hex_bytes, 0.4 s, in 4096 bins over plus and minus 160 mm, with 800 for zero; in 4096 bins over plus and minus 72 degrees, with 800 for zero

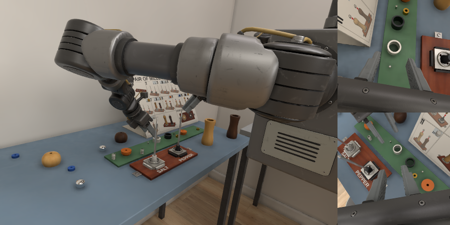R 96 229 860, -62 77 -18, -28 1 96, 29. L -54 327 810, 47 77 44, 69 0 -73, 50. Camera 392, 2 28 96, 100 -9 0

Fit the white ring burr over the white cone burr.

7FF808800800800800BC38677FA8868008008008B5
